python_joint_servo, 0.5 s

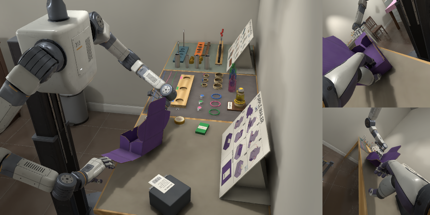R joints -43 30 8 107 110 -63 -112, 228 -211 882, 25 50 -83, 22 81 55, 50, tips 15 14 125, 21 79 125, 4 79 126, -13 80 122, -28 82 109. L joints 19 39 -49 92 93 -71 -93, 348 121 855, -8 -22 -97, 42 88 -23, 3, tips 16 -39 124, 22 -58 125, 4 -56 122, -12 -55 120, -27 -60 109. Torso joints 860. Base. Camera 674 -1061 1765, -19 83 -53, 98 20 -3
right.servo_j([-0.747, 0.519, 0.148, 1.875, 1.914, -1.097, -1.963])
right.gripper.move(0.050)
right.move_thumb(0.015, 0.014, 0.125)
right.move_index(0.021, 0.079, 0.125)
right.move_middle(0.004, 0.079, 0.126)
right.move_ring(-0.013, 0.080, 0.122)
right.move_little(-0.028, 0.082, 0.109)
left.servo_j([0.326, 0.689, -0.858, 1.602, 1.624, -1.234, -1.623])
left.gripper.move(0.003)
left.move_thumb(0.016, -0.039, 0.124)
left.move_index(0.022, -0.058, 0.125)
left.move_middle(0.004, -0.056, 0.122)
left.move_ring(-0.012, -0.055, 0.120)
left.move_little(-0.027, -0.060, 0.109)
torso.move(0.860)
base.move(0.000, 0.000, 0.000)

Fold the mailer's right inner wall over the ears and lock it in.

right.servo_j([-0.724, 0.505, 0.102, 1.918, 1.868, -1.056, -1.907])
right.move_index(0.021, 0.078, 0.125)
right.move_middle(0.004, 0.080, 0.126)
left.servo_j([0.386, 0.667, -0.984, 1.747, 1.274, -1.222, -1.284])
left.gripper.move(0.000)
left.move_thumb(0.015, -0.062, 0.113)
left.move_index(0.020, -0.041, 0.117)
left.move_middle(0.005, -0.046, 0.116)
left.move_ring(-0.012, -0.052, 0.119)
